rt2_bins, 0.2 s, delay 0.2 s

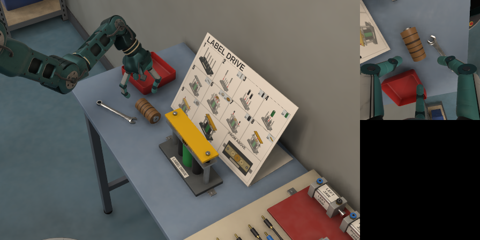R 545 158 103, -1 0 -100, -65 76 0, 87, tips 0 -52 153, 44 26 153, -45 26 152. Base. Camera -37 -922 1263, 39 56 -74, 82 -57 1

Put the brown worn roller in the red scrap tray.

0 128 124 124 128 128 150 104 128 128 128 128 128 128 128 128 128 128 128 128
